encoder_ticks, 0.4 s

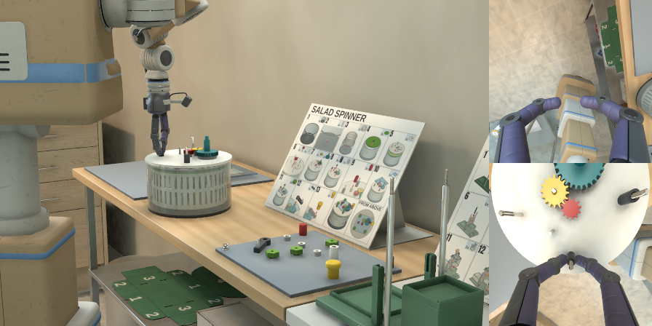R joints 94 7 -122 58 -65 19 -29, 483 -195 156, -1 -1 -100, -99 11 1, 9, tips 0 -12 146, 0 14 147. L joints 106 6 -120 63 -73 27 -105, 481 177 252, -2 1 -100, 32 -95 -2, 26, tips 0 22 130, 0 -21 130. Torso joints 635. Base. Camera -1320 -586 500, 97 9 -21, 9 -100 -1
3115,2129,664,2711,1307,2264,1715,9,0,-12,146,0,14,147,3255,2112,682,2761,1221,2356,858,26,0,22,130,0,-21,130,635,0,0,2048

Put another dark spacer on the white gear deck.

3115,2129,664,2711,1307,2264,1716,11,0,-14,146,0,16,147,3255,2112,682,2760,1221,2356,857,27,0,22,130,0,-21,130,635,0,0,2048
